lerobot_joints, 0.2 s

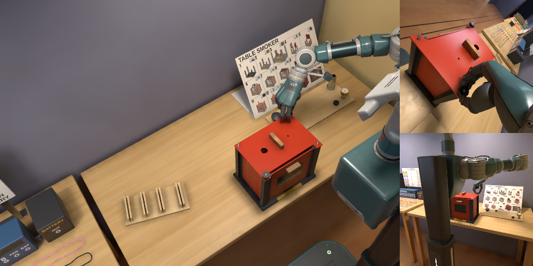R joints 97 44 -106 99 128 -61 -69, 472 -55 249, 0 -1 -100, -35 94 -1, 16, tips 13 32 124, 25 62 124, 8 64 124, -10 40 61, -21 39 55. Torso joints 783. Base. Camera -213 666 1477, 53 -26 -81, -54 -84 -9
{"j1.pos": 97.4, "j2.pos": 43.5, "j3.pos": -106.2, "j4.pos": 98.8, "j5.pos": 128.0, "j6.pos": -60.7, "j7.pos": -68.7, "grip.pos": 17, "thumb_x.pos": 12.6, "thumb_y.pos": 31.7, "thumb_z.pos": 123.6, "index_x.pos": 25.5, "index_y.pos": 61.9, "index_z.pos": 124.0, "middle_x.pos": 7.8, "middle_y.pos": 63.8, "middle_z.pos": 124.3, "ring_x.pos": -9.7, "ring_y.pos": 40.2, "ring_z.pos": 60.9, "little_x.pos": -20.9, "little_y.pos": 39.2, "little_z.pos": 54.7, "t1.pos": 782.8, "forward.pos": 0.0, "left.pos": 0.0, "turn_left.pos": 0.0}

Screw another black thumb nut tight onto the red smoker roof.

{"j1.pos": 98.8, "j2.pos": 45.8, "j3.pos": -107.7, "j4.pos": 102.4, "j5.pos": 125.0, "j6.pos": -54.5, "j7.pos": -58.9, "grip.pos": 1, "thumb_x.pos": 19.5, "thumb_y.pos": 68.7, "thumb_z.pos": 105.5, "index_x.pos": 21.1, "index_y.pos": 45.8, "index_z.pos": 118.1, "middle_x.pos": 5.7, "middle_y.pos": 45.3, "middle_z.pos": 115.9, "ring_x.pos": -9.7, "ring_y.pos": 40.7, "ring_z.pos": 58.2, "little_x.pos": -20.7, "little_y.pos": 39.2, "little_z.pos": 53.5, "t1.pos": 782.4, "forward.pos": 0.0, "left.pos": 0.0, "turn_left.pos": 0.0}
